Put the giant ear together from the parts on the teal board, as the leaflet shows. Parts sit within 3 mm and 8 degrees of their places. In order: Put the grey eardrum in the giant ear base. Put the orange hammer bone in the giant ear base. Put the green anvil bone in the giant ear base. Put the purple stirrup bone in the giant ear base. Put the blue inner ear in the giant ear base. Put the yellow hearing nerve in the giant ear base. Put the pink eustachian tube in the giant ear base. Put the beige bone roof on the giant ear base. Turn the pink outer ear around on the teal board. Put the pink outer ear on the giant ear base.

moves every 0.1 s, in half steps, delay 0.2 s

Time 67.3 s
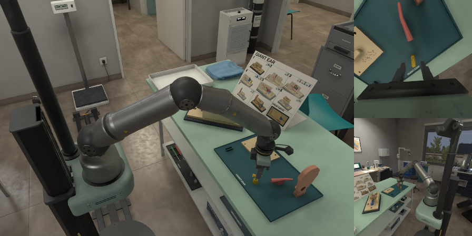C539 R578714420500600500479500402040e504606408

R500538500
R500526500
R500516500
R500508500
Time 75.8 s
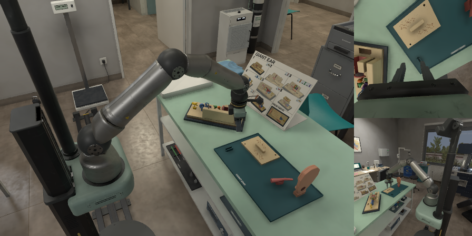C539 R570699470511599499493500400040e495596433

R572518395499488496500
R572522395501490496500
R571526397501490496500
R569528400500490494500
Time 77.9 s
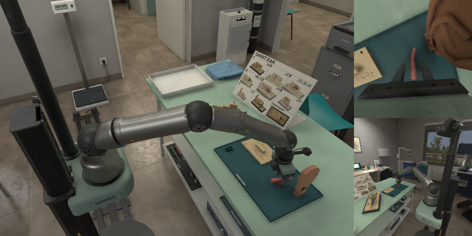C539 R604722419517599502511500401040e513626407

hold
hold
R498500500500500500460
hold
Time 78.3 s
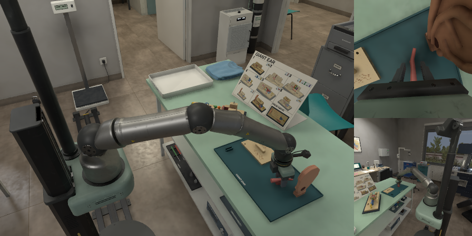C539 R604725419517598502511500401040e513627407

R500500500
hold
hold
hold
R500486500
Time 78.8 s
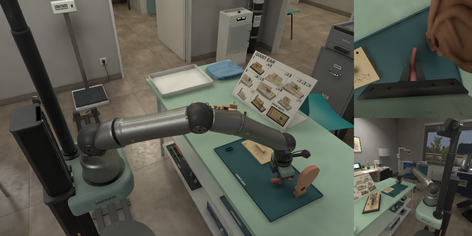C539 R604725419517598502511500401013e513627407

R499470502e494482493
R489452521500502500500
R480438542500504500500
R465438573500508500500
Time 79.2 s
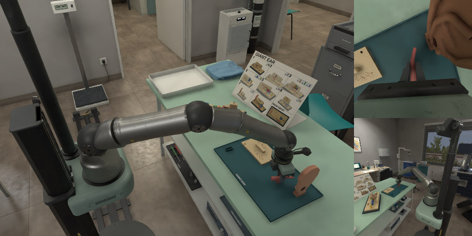C539 R603719420517598502511500401013e512622407

R453446592500510500500
R448456604500512500500
R447462607500512502500
R447468608500512502500
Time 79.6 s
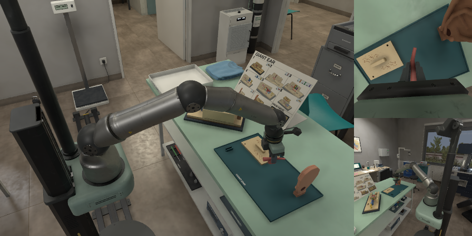C539 R594706440518598501503500400013e505608418

R447472608500512500500
R445476609500512500500e472476559
R446480611498512500500e474484558
R448482610500512500500
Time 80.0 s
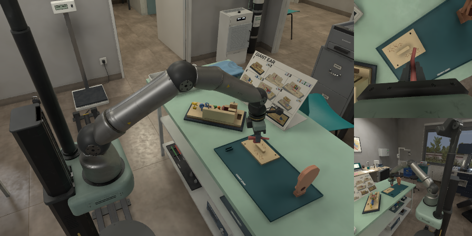C539 R582700464518598499494500400013e499600432

R446484611500512500500
R445486609500512500500
R444490613500512502500
R446492613500512500500
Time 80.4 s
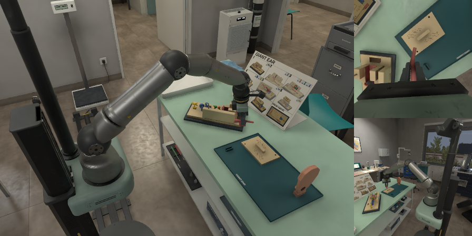C539 R570696489518598497484500401013e493598446

R444496611500512500500
R444498611500512500500
R446504611500512500500
R444508613500512500500
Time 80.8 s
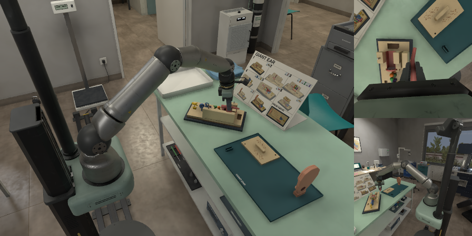C539 R558695515517598495475500403013e487602461

R446514611500512500500
R449522606502510500500
R453534597502510500500
R465548573500508500500
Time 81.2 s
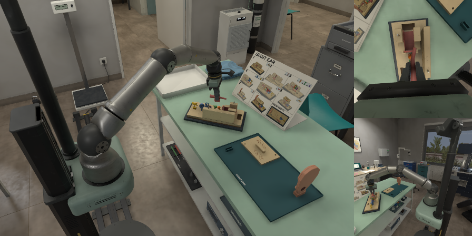C539 R547698539516598494466500406013e482614476

R477558547500504500500
R491560523
R498554507
R500540500
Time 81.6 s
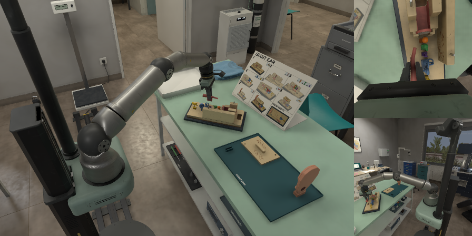C539 R541708551516599493462499407013e480625484

R500524500
hold
hold
hold
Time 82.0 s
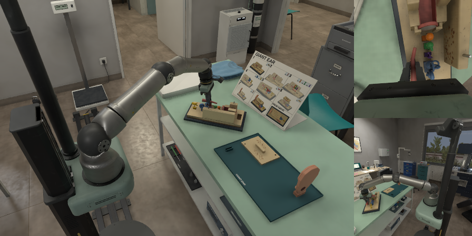C539 R541716551516598493462500407013e481631486

hold
R500502500500502500500
R500504498
R500508498
R500508498
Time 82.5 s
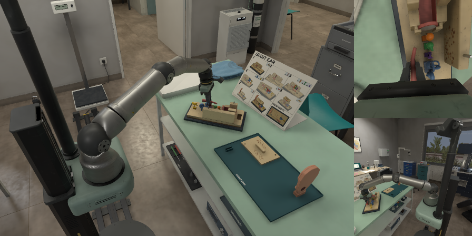C539 R541716551516598493462500408013e481631486

R500510500
R500508500
R500510500
R500508500
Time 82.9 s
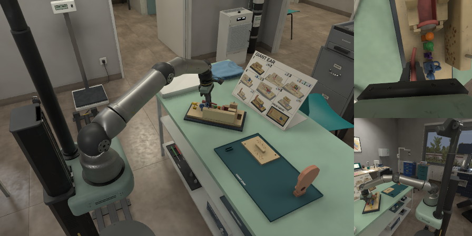C539 R541719551516598493462500408013e481632486

R500508500
R500508500
R500508500
R500506500
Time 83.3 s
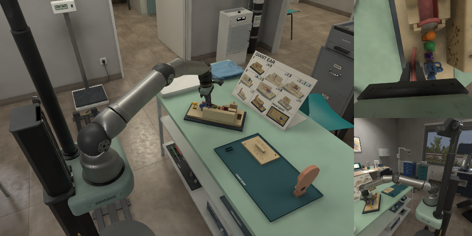C539 R541720551516598493462500408013e481633486

hold
R500500500
hold
hold
hold
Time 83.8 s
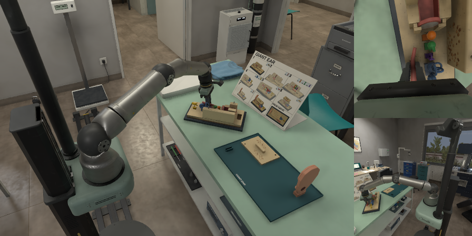C539 R541721551516598493462500408013e481633486

hold
hold
R500500500500500500510
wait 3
R500486500
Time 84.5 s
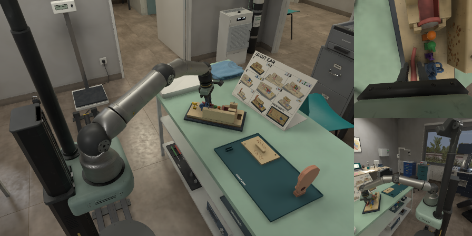C539 R541721551516598493462500408023e481633486

R502466500500500500519
R505438495500496500500
R511416485500488500500
R525414461500468502500
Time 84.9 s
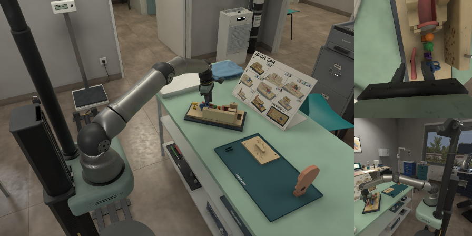C539 R542713551516598493463500407042e480628485

R542424440501448504500
R553446425501438506500
R554466420500432506500
R556484420499430504500
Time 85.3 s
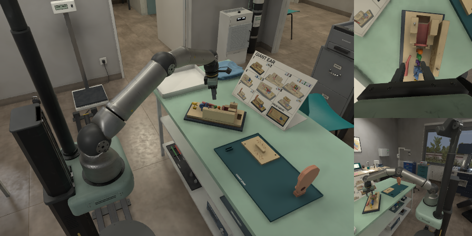C539 R548698541516599499491500400042e483615477

R556494420497430505500
R555500418497430505500
R555508418497430505500
R557512415497430505500
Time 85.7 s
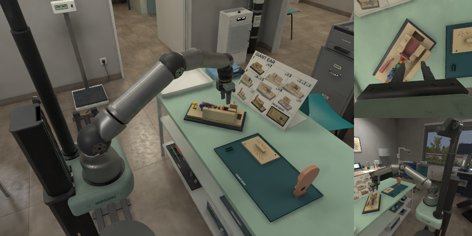C539 R560694522511599505543500410042e492608461

R557516415495430503500
R555522416495430503500
R555524418495430503500
R557528415494430501500
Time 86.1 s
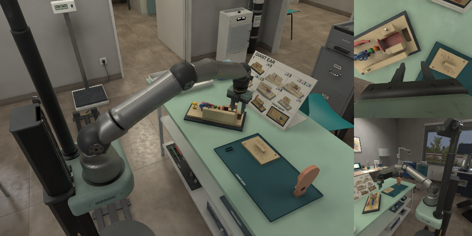C539 R574698501503600506587500451042e503614444

R555532416496430501500
R552536421496436501500
R548536428496442499500
R540536440495448497500
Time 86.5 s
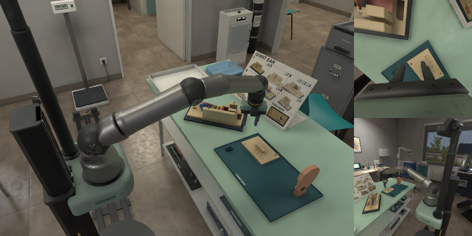C539 R586705482499600503600501501042e510625436

R535536450498458499500
R527534460498468499500
R521532470498476499500
R513524484498486499500
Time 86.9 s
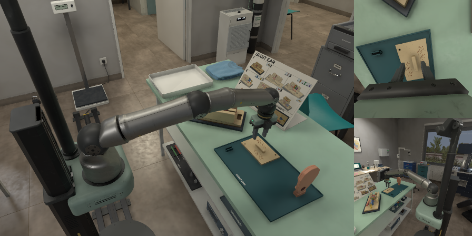C539 R594713470500600501594500534042e514634432

R505520495500494500500
R501510498500498500500
hold
hold
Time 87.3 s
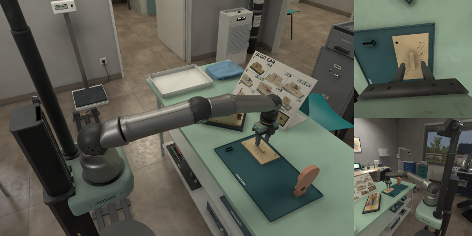C539 R595717468500600500591500541042e515638432

hold
R500510500
R500522498
R500530498
R500534498
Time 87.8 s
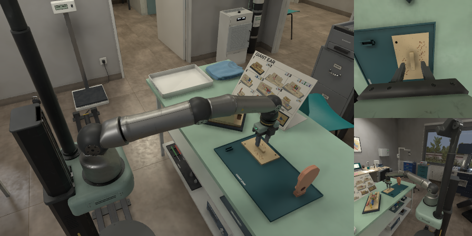C539 R595719468500600500591500541042e515640432

R500528498
R500518500
R500508500
hold
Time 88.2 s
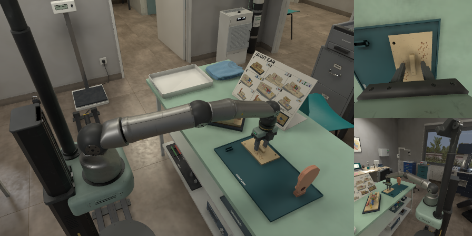C539 R595725467500600500591500541042e515643432

hold
R500500500500500500460
R500500500500500500460
R500500500500500500476
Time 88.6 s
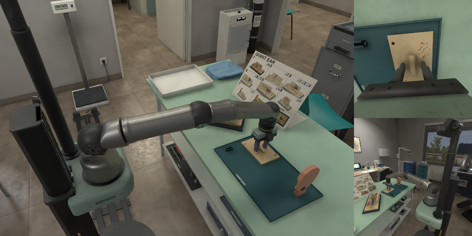C539 R595726467500600500591500541039e515643432

hold
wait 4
R500486500e499494490
R498470500
R495446505500506500500
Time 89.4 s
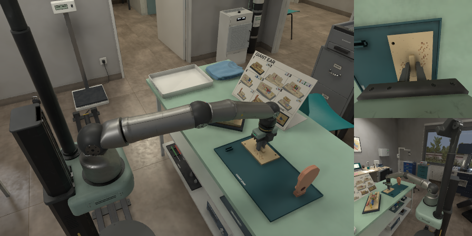C539 R595726467500600500591500541015e516643431

R491424515500514500500
R481414530500532500500
R470418545500548500500
R462428555500558500500
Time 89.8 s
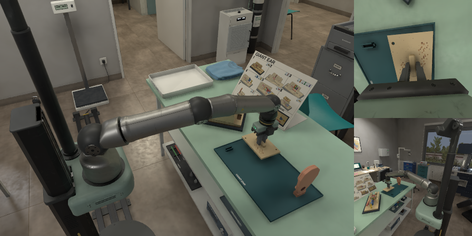C539 R594715469500600500593500536015e514636431

R460440560500562500500
R460452560500564500500
R460462560500566502500
R460466562500566502500
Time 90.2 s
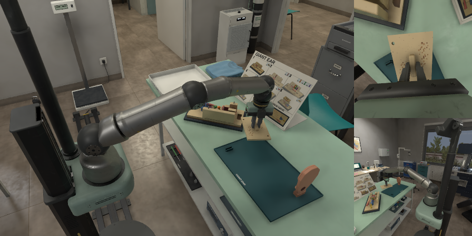C539 R586698482501600500599499488015e508620438

R460470562500564500500
R460476560500564500500
R460478560500564500500
R460482562500566500500
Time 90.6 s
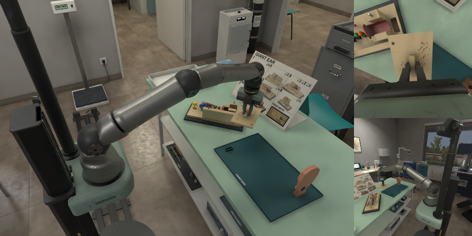C539 R577691496500600500581500441015e503615446

R460484562500566500500
R462488559500564500500
R462494559502564500500
R460498560502564500500
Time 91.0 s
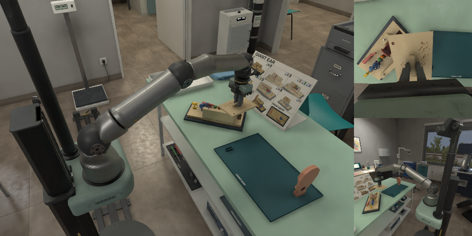C539 R569687508500600500547500412015e499613453

R461500557500562500500
R466504552500556500500
R470510545500548500500e488510526
R476518535500538500500
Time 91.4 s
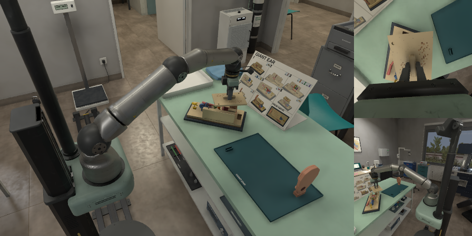C539 R559687523500600500495500400015e493614464

R484526527502530500500
R491536515502516500500
R497542503500504500500
R500536500
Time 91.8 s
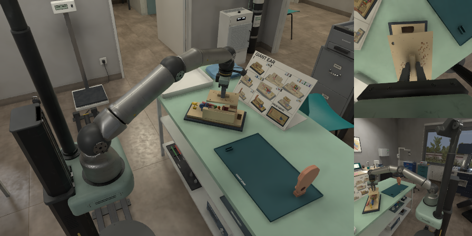C539 R555691530501600500469501405015e492616467

R500522500500500500500
hold
hold
hold
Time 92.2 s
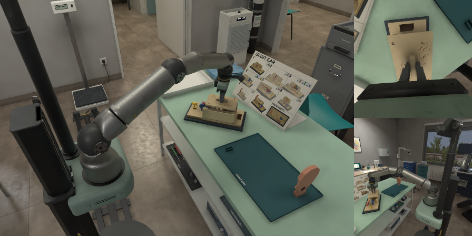C539 R555699530500600500467501406015e492618468

R500500498
R500504498
R500506498500502500500
R500508500
R500510500
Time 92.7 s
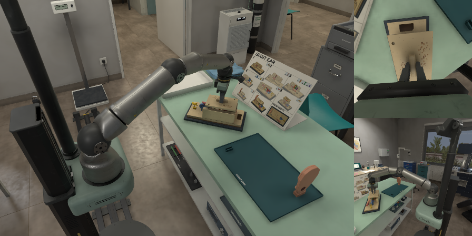C539 R555699530500600501467501406015e492618468

R500510500
R500508500
R500508500
R500508500
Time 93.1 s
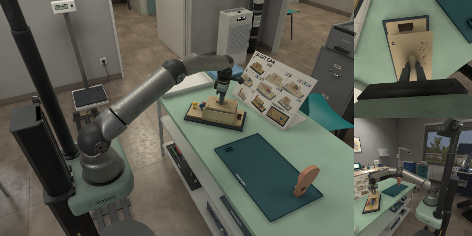C539 R555701530500600500466500406015e493619468

R500508500
R500506500
hold
hold
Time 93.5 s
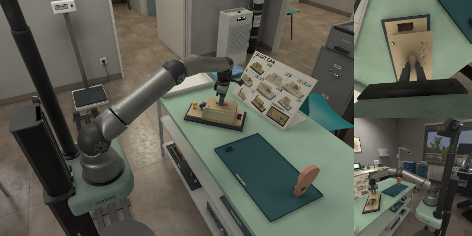C539 R555703530500600500466500406015e493620468

R500504500500500500510
hold
hold
R500498500
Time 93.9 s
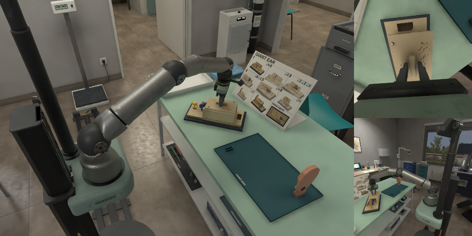C539 R555704530500600500466500406025e493620469

hold
hold
R500486500
R501472498500500500521
R506454490500498498500
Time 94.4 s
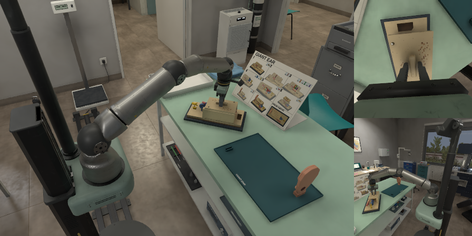C539 R555704530500600500466500406025e493620468

R514442476500494498500
R529440445499490494500
R547446418498486490500
R555456401497482488500
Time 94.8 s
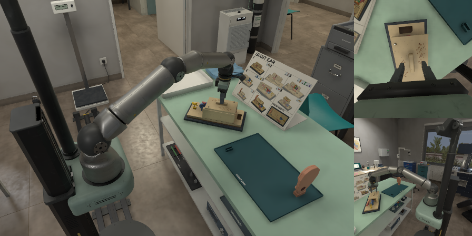C539 R556694528501600500468500405046e492615466

R558468396497482488500
R558474394497482488500
R560476394497482486500e508466436
R562480393497480486500
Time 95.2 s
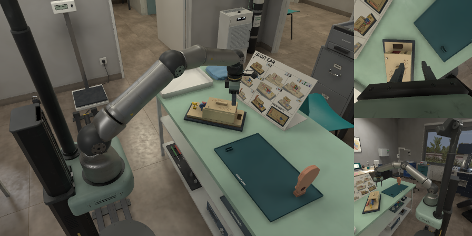C539 R568684507510600499480501402046e492603454

R562484393499480488500
R560486394501482487500
R560488394500482485500
R562492393500480485500
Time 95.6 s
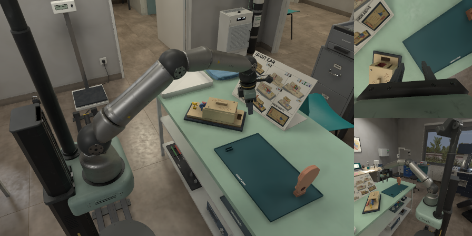C539 R582680480521598500497500400046e494596436

R562494393501480487500
R562494393501482487500
R560496394501482487500
R560500394503480487500
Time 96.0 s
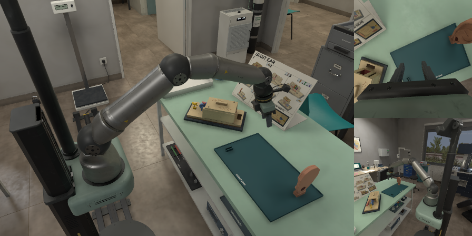C539 R594678458530595504511500401046e496595425

R562502393503480487500
R560504396503482487500e521536420
R556506403505482486500
R549510411505484488500
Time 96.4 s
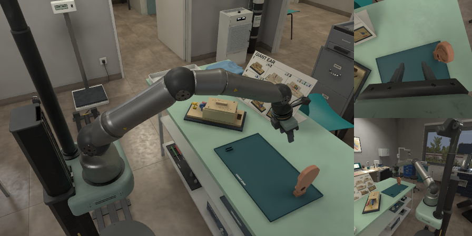C539 R609678431539592511527500404046e501602405

R543514425504486491500
R535516444502490493500
R526518456502492493500
R514518476
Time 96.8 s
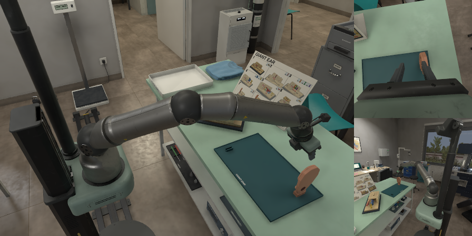C539 R619680413544588518538500408046e505612393

R507516486
hold
R500502500
hold
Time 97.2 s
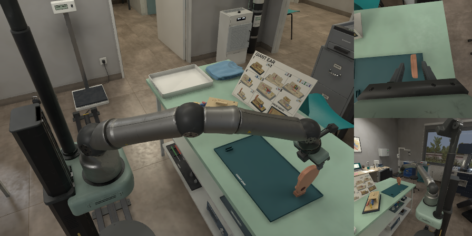C539 R622684408545587521541500409046e506616391

hold
R500516500
R498532499
R497548497
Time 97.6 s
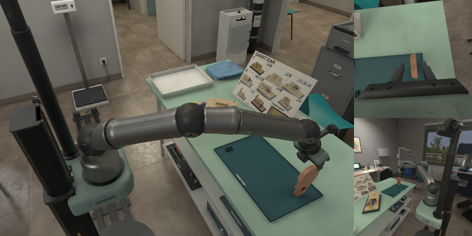C539 R622685408546587520541500409046e507616391

R499552496
R500544500
R500526500
R498512500
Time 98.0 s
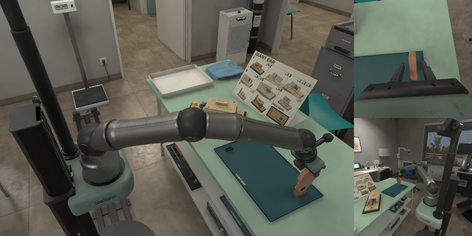C539 R622695407545587520541500409046e508620390

hold
hold
R500500500500500500460
R500500500500500500460
R500500500500500500460
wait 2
